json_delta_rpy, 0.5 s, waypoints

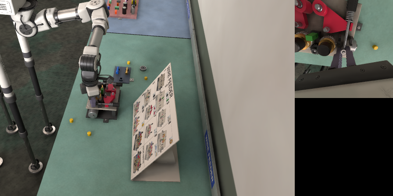R 609 -343 75, 1 0 -100, 39 -92 1, 13. Base. Camera 832 -1269 1016, 2 72 -69, 100 4 7

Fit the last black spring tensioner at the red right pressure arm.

{"arm": {"position": {"x": 0.0, "y": 0.0, "z": 0.5}, "grip": 0.25}}
